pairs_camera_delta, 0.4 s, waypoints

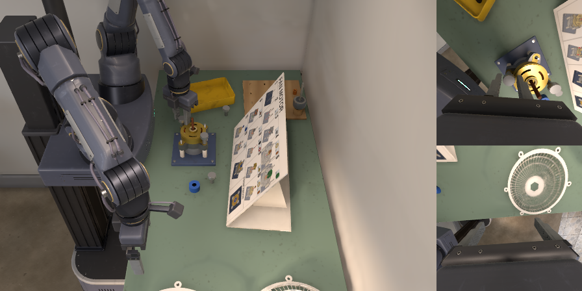R -168 219 937, 0 69 73, 0 73 -69, 110. L -121 -91 1423, 0 69 73, 80 44 -42, 33. Base. Camera 1086, 0 -69 -73

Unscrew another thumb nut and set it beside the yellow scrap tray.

R: position x=+0 y=+0 z=+0 rotation rx=-0.1 ry=+0.0 rz=+0.0 | L: position x=+0 y=+0 z=+1 rotation rx=+0.3 ry=+38.1 rz=+40.2 | base forward=+0 left=+0 turn_left=+0.0
